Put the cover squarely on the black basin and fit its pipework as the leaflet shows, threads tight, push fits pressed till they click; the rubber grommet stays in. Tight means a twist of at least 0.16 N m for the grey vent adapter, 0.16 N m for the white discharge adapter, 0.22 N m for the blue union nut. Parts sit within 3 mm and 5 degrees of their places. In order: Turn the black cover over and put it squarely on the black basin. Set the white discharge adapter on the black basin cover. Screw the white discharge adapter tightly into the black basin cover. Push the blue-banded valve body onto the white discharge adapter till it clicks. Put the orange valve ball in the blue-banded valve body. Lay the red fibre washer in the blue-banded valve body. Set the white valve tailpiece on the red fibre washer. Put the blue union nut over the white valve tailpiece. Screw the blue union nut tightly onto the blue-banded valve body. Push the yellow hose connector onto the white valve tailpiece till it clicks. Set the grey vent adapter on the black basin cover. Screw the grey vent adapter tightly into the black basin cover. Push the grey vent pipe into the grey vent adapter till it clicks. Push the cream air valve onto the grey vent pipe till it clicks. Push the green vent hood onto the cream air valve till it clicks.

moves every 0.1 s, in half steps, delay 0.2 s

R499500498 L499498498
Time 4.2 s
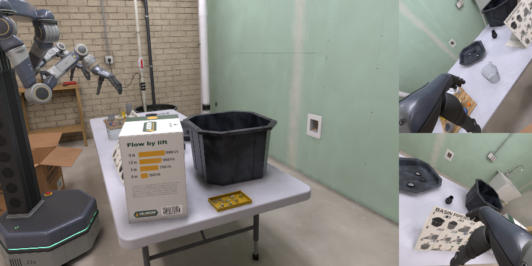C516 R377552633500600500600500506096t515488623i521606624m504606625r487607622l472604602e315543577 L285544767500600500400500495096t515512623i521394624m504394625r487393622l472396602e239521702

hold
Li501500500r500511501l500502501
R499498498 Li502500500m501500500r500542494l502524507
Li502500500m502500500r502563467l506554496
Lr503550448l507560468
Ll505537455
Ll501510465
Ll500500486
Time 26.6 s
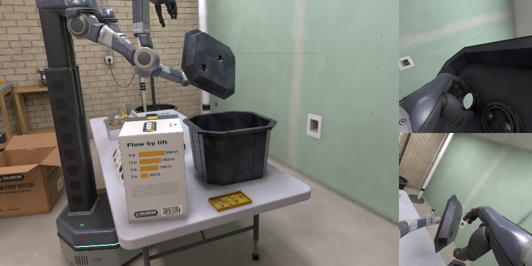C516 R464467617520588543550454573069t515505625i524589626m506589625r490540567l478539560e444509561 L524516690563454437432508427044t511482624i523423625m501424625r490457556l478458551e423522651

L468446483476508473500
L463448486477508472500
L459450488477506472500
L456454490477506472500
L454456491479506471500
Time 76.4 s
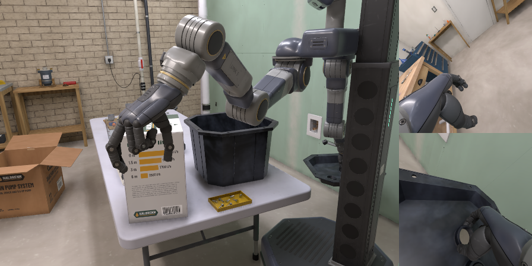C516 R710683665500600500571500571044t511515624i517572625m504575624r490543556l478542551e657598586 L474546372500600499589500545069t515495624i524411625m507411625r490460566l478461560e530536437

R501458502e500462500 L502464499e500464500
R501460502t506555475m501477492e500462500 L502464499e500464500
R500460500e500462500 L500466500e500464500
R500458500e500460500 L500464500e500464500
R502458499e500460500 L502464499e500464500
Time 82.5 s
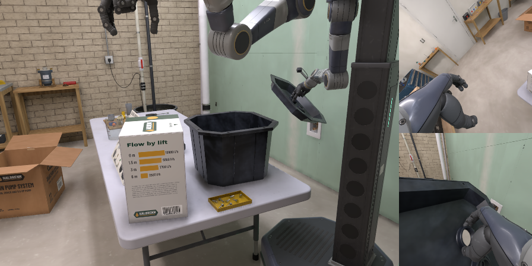C516 R638579706441577527531491595042t499516622i517570625m504576625r490543556l478542551e655541590 L465488415500600499599500516069t515495624i524411625m507411625r490460566l478461560e521496452

R421436517507490533500t522555476i504470489 L496486602503524501500e511516495
R421434510508490535500 L502486600504526502500e535512461
R422430504508488535500t523555476i499477492m500474490 L509488601506526501500e535506459
R423430502507488533500t524553475i495501501m501468487 L515488602506526501500e524500471
R422432497505486535500 L519488601507526503500e514496481
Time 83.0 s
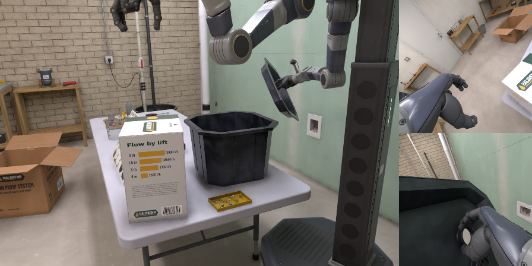C516 R614561712419552527525490596032t501520622i529554621m504580625r490543556l478542551e654540594 L464485445499600500600501492069t515495624i524411625m507411625r490460566l478461560e522501454

R423432494508486535500t514545474i495482492m502462485 L524486601508528502500e508496490
R424444489510486534500t501514494i495471488m500491500 L528484600508528502500e501498497
R433444484509486532500i493468487m500497504 L532484596508526505500e499496498
R461466487506492520500t493472515i498496500m501517512r500499502l501499502 L523490559507516503500e501498497
R492488495502498506500t495480513i499493499m501509509r500497510l501497509 L511494517
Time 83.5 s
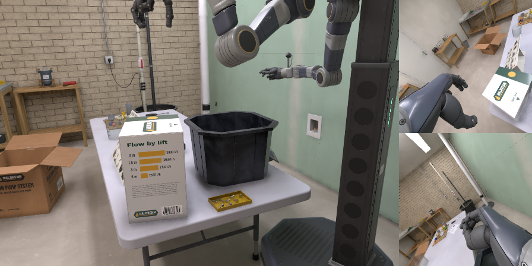C516 R591542710404520518515488598000t521559610i525561626m506545615r490543556l478542551e650539599 L470481474497600505594504467069t515495624i524411625m507411625r490460566l478461560e525500450

Rt496483511i499492499m500505507
R503500498t498497503m500498502
Rt500503501i500496500m500496500
R502500499t502517494i498492497m499492496r500500499l500501499
Rt505536480i496482491m498483489r500500497l501500497 L503498501
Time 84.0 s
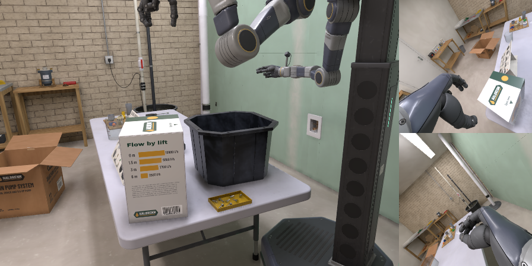C516 R588538709402515516514487598000t515540624i523552625m506554625r490540566l479539560e649539599 L472480479497600508593506463069t515495624i524411625m507411625r490460566l478461560e526500450

R503498501t506541473i494479488m498480487l501500497
Rt505532481i496482491m499485491r500500497l501501497
Rt503522488i498487494m499490495r500500497l501500497
Rt501513493i498492497m499495498r500500497l500500498
R504502500t500507496i498496499m499497499l500500498 L503500498
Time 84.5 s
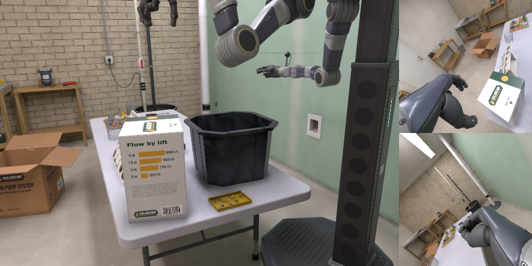C516 R588538709402515516514488598000t515548622i524550625m505549623r490540562l479540556e649539599 L472480479497600508593506463069t515495624i524411625m507411625r490460566l478461560e525500450

R518518498494502494500t500497499i500504501m500506501r500501500l500501500 L509500485499494506500e516504485
R537538498490504488500t499475503i502522503m501525504r500500503l500500503 L517500470499488510500e536510470
R556554495484506482500t499459502i502534502m499538503r500500504 L523500462500486512500e539518475
R568566495479508478500t500462501i501528500m501530501r500499503 L524500459501484513500e535524485
R572572494478510476500i498520498m501518498r500500502l500500502 L522502460500484514500
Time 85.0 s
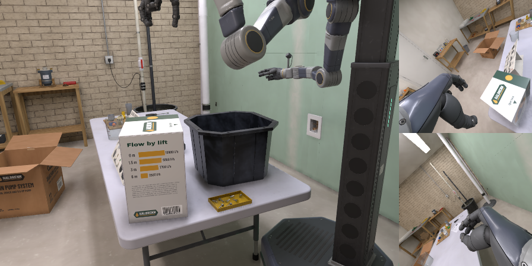C516 R594545709404522517515492598016t514533624i526564628m505565627r490540562l479539556e650539598 L474481475492599507594510468069t515495624i524411625m507411625r490460566l478461560e529501446

R572572494476512477500r500500502 L520502461500484514500
R575568491476514477500t500498500l500500502 L522502460500482514500e525530506
R577566487477514479500i499501499 L522502460501484513500
R577564484475514480500 L522504460500484512500
R581562482475516480500t500501501m501499500 L523504457499484513500
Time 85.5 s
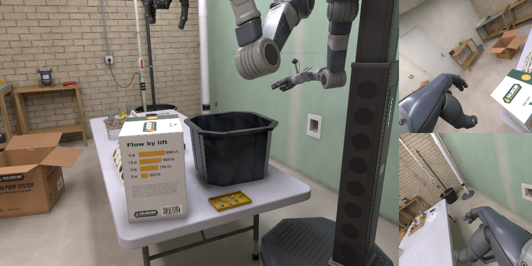C516 R614565707413546520527510596073t515503624i525591626m506591626r490540565l478539559e654540594 L479481464477597505596523484069t515495624i524411625m507411625r490460566l478461560e538509445

R581558479477518479500 L522502460500484514500
R582554476477520479500 L520502461500484514500e520528513
R583552473477520482500 L520502461500484512500e510530522
R585550470477520482500 L521504463500484512500e504528528
R585546465478522481500 L518502469499486510500e502524525
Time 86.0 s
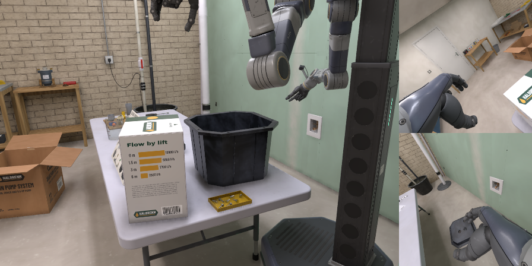C516 R637582701427565521546524586071t514504625i524590625m507590626r490540566l478539560e655541590 L484482452464593500593536498069t515495624i524411625m507411625r490460566l478461560e546517447

R585542462478522481500 L514502477500490507500e501516516
R587540461479522482500 L506500487e500508507
R586538460479524482500
R584534454480524480500 L502498499
R583528452480524480500
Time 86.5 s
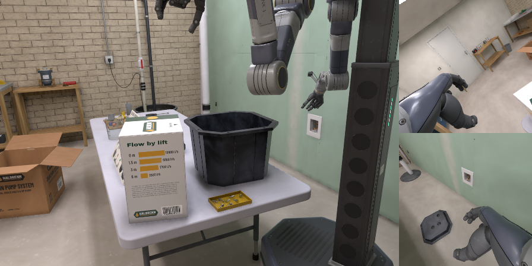C516 R661595691444580519567530568071t514504625i524590625m507590626r490540566l478539560e655542587 L487483446458591497590542507069t515495624i524411625m507411625r490460566l478461560e546522452

R584524449481526481500
R584520446483526480500
R582518443483526480500
R581516444483526480500 L502500499
R578510441484526479500
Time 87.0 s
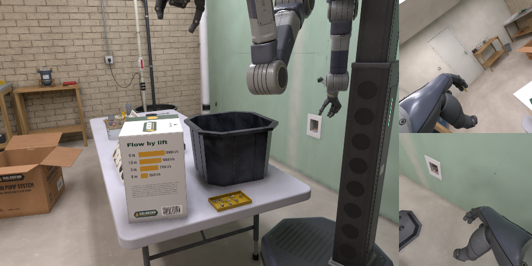C516 R685603677464592515586526544071t514504625i524590625m507590626r490540566l478539560e654542584 L487483446458591497591542507069t515495624i524411625m507411625r490460566l478461560e546522452

R576506437484526479500
R575502436486526478500
R572500435486526478500
R566498439487524480500
R558496446488522481500
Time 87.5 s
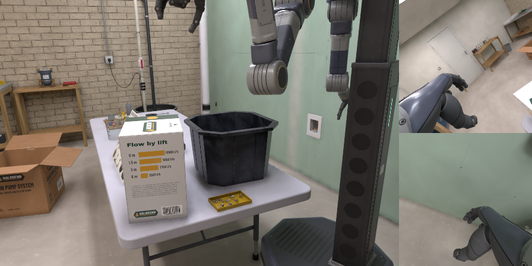C516 R708605659486599507598512517071t514504625i524590625m507590626r490540566l478539560e653543581 L487483446458591497591542507069t515495624i524411625m507411625r490460566l478461560e546522452

R544498460491516486500
R527500476495510492500
R514500489497504495500
R505500497
hold
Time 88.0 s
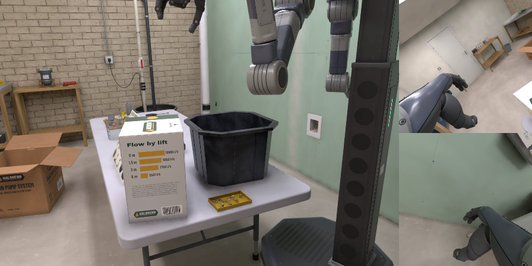C516 R720605648500600500600500501071t514504625i524590625m507590626r490540566l478539560e653543581 L487483446458591497591542507069t515495624i524411625m507411625r490460566l478461560e546522452

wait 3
L502500499
R500500500
hold
hold
B501500504
B503499518
B505498536
B507498548
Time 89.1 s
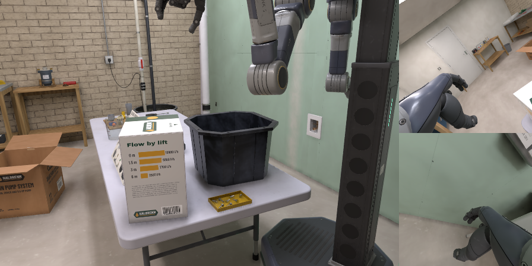C516 R720605648500600500600500502071t514504625i524590625m507590626r490540566l478539560e652543581 L487483445458591497591542507069t515495624i524411625m507411625r490460566l478461560e547522452

B508498549
B506499539
B503499522
B501497508
B500489507
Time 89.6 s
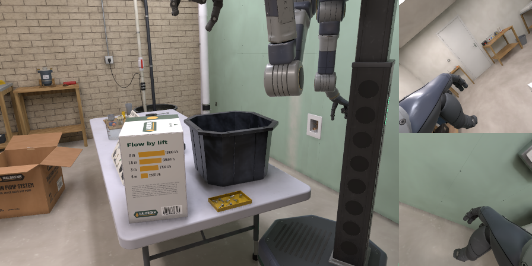C516 R696605665500600500598500517071t514504625i524590625m507590626r490540566l478539560e640543587 L498483428459591490588542521069t515495624i524411625m507411625r490460566l478461560e556522443

B500477515
L506494506 B501465524
R504506507 B502456530
B502448536
B502442540
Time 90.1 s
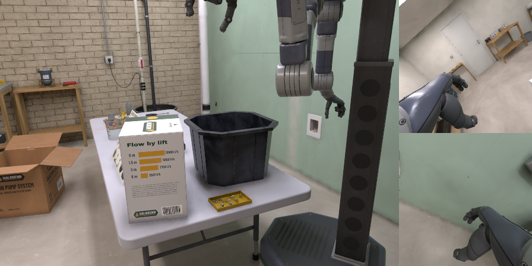C516 R693604676500600501597499523071t514504625i524590625m507590626r490540566l478539560e642543596 L508484427460591488587541526069t515495624i524411625m507411625r490460566l478461560e566522447

B503438544
B504437545
B503437545
L499500503498500501500 B503438543
B503442541
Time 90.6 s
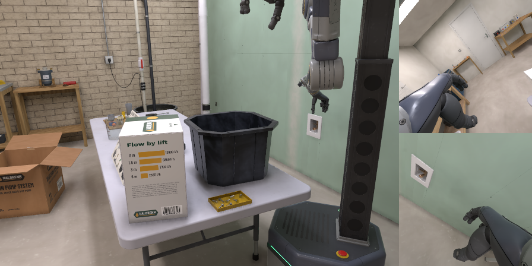C516 R684605714500600500593500538071t514504625i524590625m507590626r490540566l478539560e645543626 L541483440462591482582542539069t515495624i524411625m507411625r490460566l478461560e594522467

B502448537
B501456531
B501465525
B501476518
L497504492 B501487510
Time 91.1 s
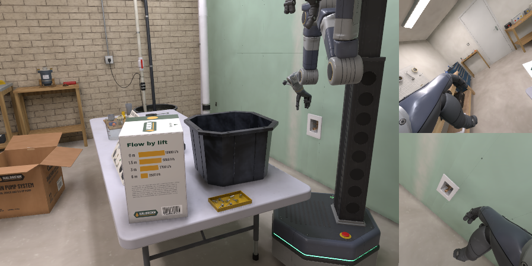C516 R670605748500600500586500551071t514504625i524590625m507590626r490540566l478539560e645543655 L569482456465590475575543551069t515495624i524411625m507411625r490460566l478461560e618522491

B500494504
B500490507
B500479517
B501467527
B501456535
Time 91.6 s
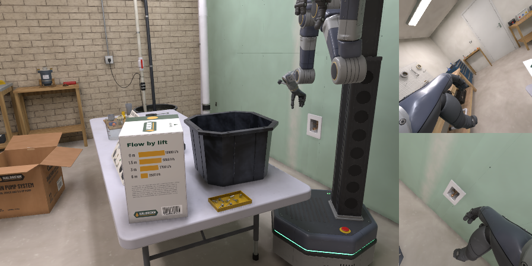C516 R664604756500600501584499555071t514504625i524590625m507590626r490540566l478539560e644543663 L576484459466591475573542554069t515495624i524411625m507411625r490460566l478461560e623522498

B501448541
B502442546
B503438550
B503437551
B503438551
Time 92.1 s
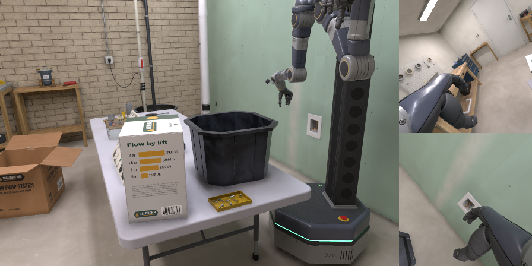C516 R645605781500600500575500566071t514504625i524590625m507590626r490540566l478539560e638543686 L600483476470590470564543564069t515495624i524411625m507411625r490460566l478461560e641522519

B503441548
B502445544
B501452538
B501462531
B501473523
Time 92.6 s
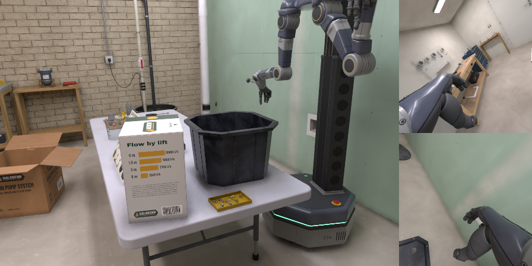C516 R614605810500600500561500579071t514504625i524590625m507590626r490540566l478539560e625543715 L627483502476590465551543575069t515495624i524411625m507411625r490460566l478461560e659522552

B500484514
hold
hold
hold
hold
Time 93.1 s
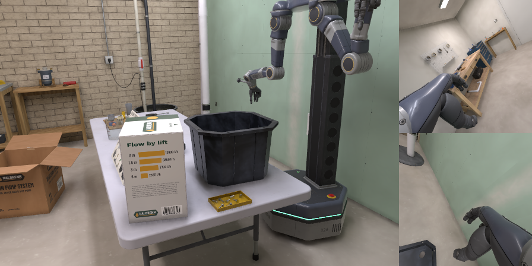C516 R600605820500600500555500583071t514504625i524590625m507590626r490540566l478539560e618543725 L636483513479590463545543578069t515495624i524411625m507411625r490460566l478461560e665522566

hold
hold
R501504502 L501500502
R502506499e500508500 L502508499e500508500
R502512499e500516500 L502516499e500514500
